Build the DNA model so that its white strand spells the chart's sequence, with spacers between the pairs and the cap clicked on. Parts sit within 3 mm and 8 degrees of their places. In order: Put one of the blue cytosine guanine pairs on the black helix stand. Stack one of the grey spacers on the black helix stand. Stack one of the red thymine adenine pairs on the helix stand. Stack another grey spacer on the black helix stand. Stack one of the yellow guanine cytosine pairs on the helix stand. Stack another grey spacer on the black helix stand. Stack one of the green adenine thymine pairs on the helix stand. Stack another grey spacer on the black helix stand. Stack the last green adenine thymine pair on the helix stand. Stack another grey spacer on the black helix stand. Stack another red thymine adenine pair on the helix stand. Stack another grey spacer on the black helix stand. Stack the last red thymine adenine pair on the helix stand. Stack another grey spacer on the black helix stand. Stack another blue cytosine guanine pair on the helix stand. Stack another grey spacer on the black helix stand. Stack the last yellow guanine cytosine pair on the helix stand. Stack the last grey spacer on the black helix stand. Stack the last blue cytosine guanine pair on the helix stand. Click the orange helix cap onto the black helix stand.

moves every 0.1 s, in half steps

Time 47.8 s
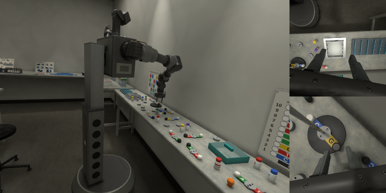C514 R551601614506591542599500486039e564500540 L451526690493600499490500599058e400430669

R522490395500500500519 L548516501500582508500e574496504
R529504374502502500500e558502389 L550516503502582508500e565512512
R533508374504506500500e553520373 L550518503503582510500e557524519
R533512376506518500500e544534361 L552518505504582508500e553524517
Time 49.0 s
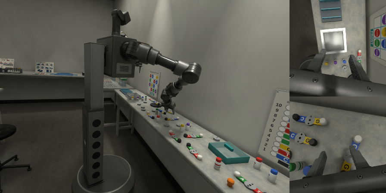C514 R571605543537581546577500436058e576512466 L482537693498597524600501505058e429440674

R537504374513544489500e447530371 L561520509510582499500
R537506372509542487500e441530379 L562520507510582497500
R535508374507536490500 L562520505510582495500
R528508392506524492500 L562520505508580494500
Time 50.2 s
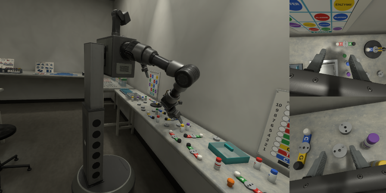C514 R580608508556575537555500416058e561514434 L518549695539592506514500401058e437452678

L536510500500516498500
L516504499500504498500
hold
hold
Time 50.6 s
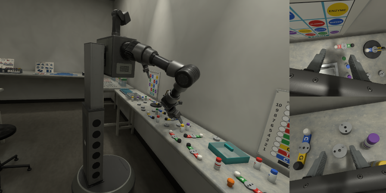C514 R580608508556575537555500417058e561514434 L521550695540591504510500400058e441453678

R500500500
hold
R504504500
R508510504
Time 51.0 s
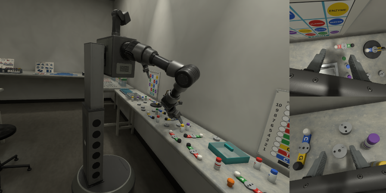C514 R580608508555575537555500417058e561515434 L521550695541591504510500400058e440453678

R514518505500500498500
R518526507
R514528503
R508526504
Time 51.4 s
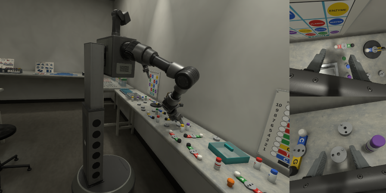C514 R583613510556574537555500417058e562517437 L521550695541591504510500400058e440453678

R504522500
R502516500
R500510500
hold
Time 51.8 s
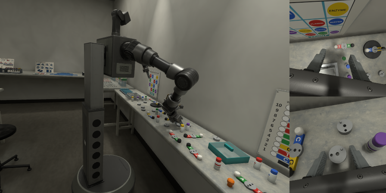C514 R583616510556574537555500417058e562519439 L521550695541591504510500400058e440453678

hold
hold
R498500500500500500478
hold
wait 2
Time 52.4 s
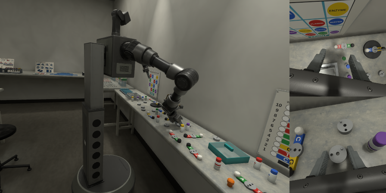C514 R583616510556574537555500417041e562519439 L521550695541591504510500400058e440453678

hold
hold
R500500500500500500494
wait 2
R500488500
R498474502
R495460518e508480500
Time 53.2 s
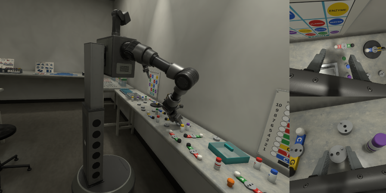C514 R583614510556574537555500417041e562518438 L521550695541591504510500400058e440453678

R488456539
R480448567
R473442590
R470440604500492500500
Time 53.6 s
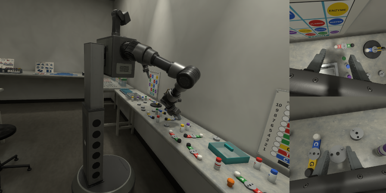C514 R580605521556574537555500417041e565516442 L521550695541591504510500400058e440453678

R468442608500484500500e536490566
R464444610500470500500e540474568
R462444612500458500500
R460444614500448500500
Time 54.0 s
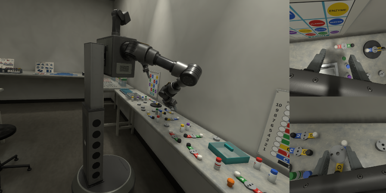C514 R573594542549574546569500427041e572513455 L521550695541591504510500400058e440453678

R462444612500446502500
R462444612500444502500
R460442610500444502500e529446583
R460442608500444500500
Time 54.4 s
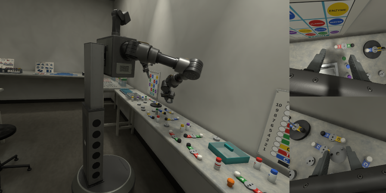C514 R566583563529574561590500456041e578505469 L521550695541591504510500400058e440453678

R460440610500444500500
R460440608500442500500
R460440606500442500500
R458440605500442500500e505446590
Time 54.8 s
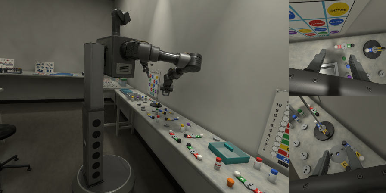C514 R559572584505574567600500492041e581495484 L521550695541591504510500400058e440453678

R458440605500442500500
R458440605500444500500
R460440602500448500500 L500500500
R463444596500462500500
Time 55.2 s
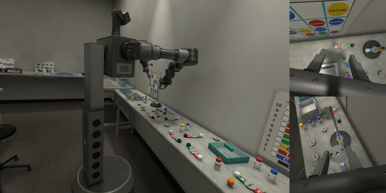C514 R551561604481574564596500529041e580486503 L521550695541591504510500400058e440453678

R467450586500476500500
R472460572
R479468557
R486480539
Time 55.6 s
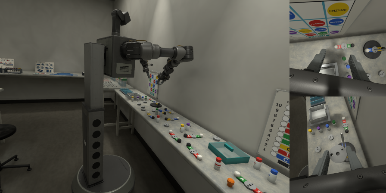C514 R546553619474574562592500539041e576481517 L521550695541591504510500400058e441453678

R491486525
R497492512
hold
hold
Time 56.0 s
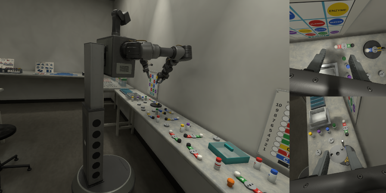C514 R545551622474574562592500539041e575481520 L521550695541591504510500400058e441453678

hold
R500502506
R499502514
R499502524500498500500
R500502532
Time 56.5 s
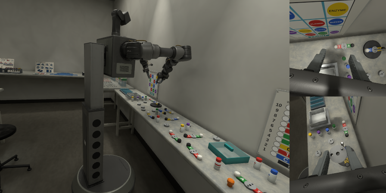C514 R545551624474574562592500539041e574481522 L521550695541591504510500400058e440453678

R500502536
R500504536
R500504530
R499506522
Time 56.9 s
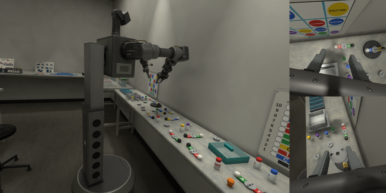C514 R545552631473574561592500540041e572482528 L521550695541591504510500400058e440453678

R501508512
R500512504
R500516500498500500500
R500520498e496502506
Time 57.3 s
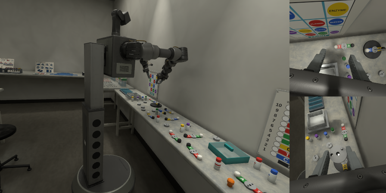C514 R545554633473574561592500540041e571483530 L521550695541591504510500400058e440453678

Re498498504
hold
hold
hold
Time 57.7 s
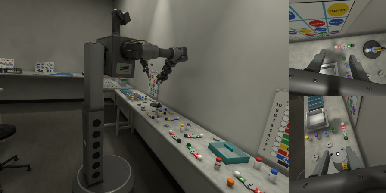C514 R545556633473575561592500540041e571483531 L521550695541591504510500400058e441453678

hold
R500508500
R500520500
R500540500
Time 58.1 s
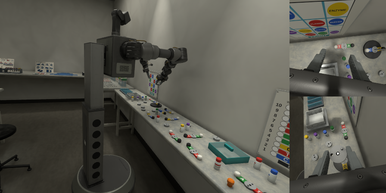C514 R545558633473575561592500540041e571484531 L521550695541591504510500400058e441453678

R500558500
R500582498
R500598500
R500612500
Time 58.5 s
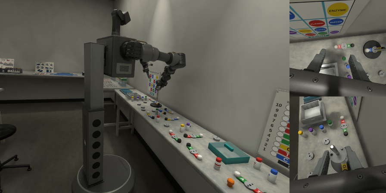C514 R545574633473575561592501540041e569494533 L521550695541591504510500400058e441453678

R500614500
R500614498
R500608498
R500594498
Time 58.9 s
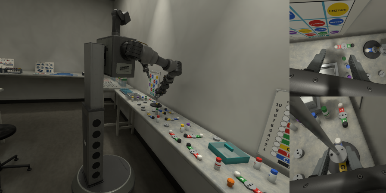C514 R545595633473575561592501540041e565509535 L521550695541591504510500400058e441453678

R500578500
R500558500
R500538500
R500524498
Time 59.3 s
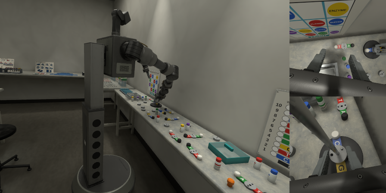C514 R545606633473575561592500540041e560518537 L521550695541591504510500400058e441453678

R500516500
R500510500
hold
hold
hold
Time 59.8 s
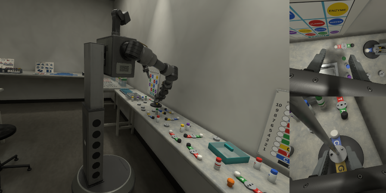C514 R545607633473574561592500540041e560520538 L521550695541591504510500400058e441453678

L496498504
L485490515502498500500
L468480532506494502500e468490506
L447472547508490502500
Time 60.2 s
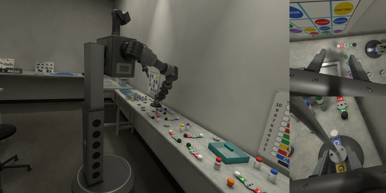C514 R545607633473574561592500540041e560520538 L518548699540591507512502401058e438452678

L427464558510488503500
L408460567510486503500
L390456570510482503500
L372458569510480503500
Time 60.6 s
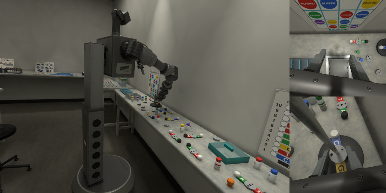C514 R545607633473574561592500540041e560520538 L499540711537591517522509403058e424448679

L361462560510480503500e380488499
L352472548506480506500e372502497
L352486532504480506500
L353500516500482504500
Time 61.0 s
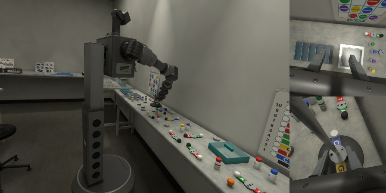C514 R545607633473574561592500540041e560520537 L471535720532591525534514407058e399447679

L366518495496486502500
L381532477494490502500
L404546459490496503500e397576488
L429554446490502501500e413592491
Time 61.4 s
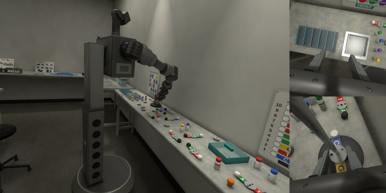C514 R545607633473574561592500540041e560520537 L450541715531592523539510408058e376458676

L454558434488508499500e429600492
L478560425490512499500e448604495
L500556422490516497500e468602498
L516550421492520496500e488596503
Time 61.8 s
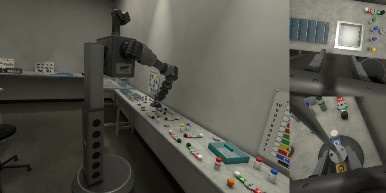C514 R544607633473574561592500540041e560520537 L446552701534593514531503405058e365478675

L528542424494524496500e498590504
L534536430496526496500e510584505
L539526438498524496500
L537518446498522496500
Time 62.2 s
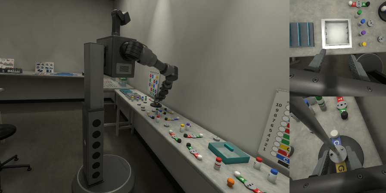C514 R544607633473574561592500540041e560520537 L453558688538592506516500401058e366494676

L534512454500520496500
L528508464500516496500
L521504477500510498500
L511502485500506500500
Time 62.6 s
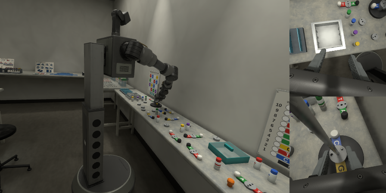C514 R545607633473574561592500540041e560520537 L457560682540591502506500400058e370502677

hold
hold
hold
R502502498500500500514
hold
